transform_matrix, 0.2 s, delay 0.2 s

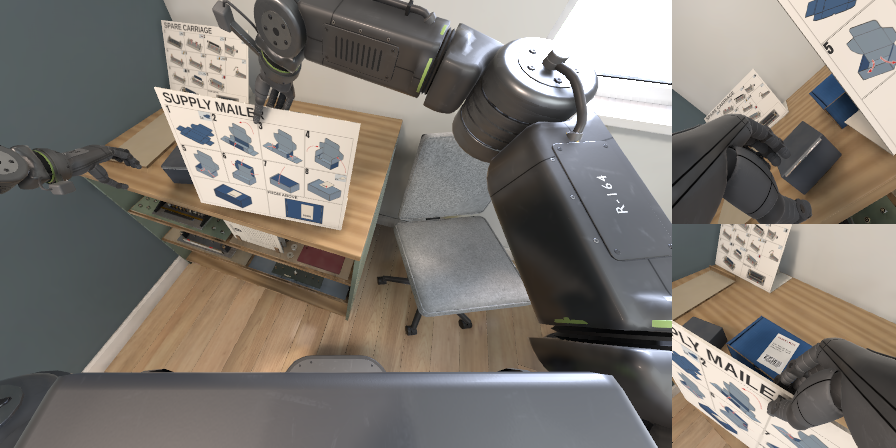R 570 161 1093, -22 52 -83, 96 -4 -28, 0, tips 13 33 104, 20 44 105, 4 43 105, -11 42 102, -23 41 92. L 542 507 961, 30 -8 -95, -92 24 -31, 45, tips 12 -11 105, 17 -67 105, 3 -68 105, -11 -68 102, -23 -70 92. Base. Head 0 54. Camera 127 3 1340, 58 0 -82, 0 -100 0
right matrix: 0.173 0.960 -0.220 0.570 0.855 -0.035 0.518 0.161 0.490 -0.277 -0.827 1.093; gripper: 0.000; thumb: 0.013 0.033 0.104; index: 0.020 0.044 0.105; middle: 0.004 0.043 0.105; ring: -0.011 0.042 0.102; little: -0.023 0.041 0.092
left matrix: -0.256 -0.918 0.302 0.542 -0.967 0.242 -0.083 0.507 0.003 -0.313 -0.950 0.961; gripper: 0.045; thumb: 0.012 -0.011 0.105; index: 0.017 -0.067 0.105; middle: 0.003 -0.068 0.105; ring: -0.011 -0.068 0.102; little: -0.023 -0.070 0.092
base: 0.000 0.000 0.000
head: -0.001 0.950

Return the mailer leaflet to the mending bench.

right matrix: 0.234 0.944 -0.231 0.573 0.848 -0.082 0.524 0.159 0.476 -0.318 -0.820 1.092; thumb: 0.013 0.057 0.093; index: 0.017 0.030 0.099; middle: 0.004 0.038 0.102; ring: -0.010 0.037 0.099; little: -0.023 0.040 0.092
left matrix: -0.256 -0.918 0.303 0.542 -0.967 0.243 -0.081 0.507 0.001 -0.313 -0.950 0.961; thumb: 0.012 -0.010 0.105
head: -0.001 0.949
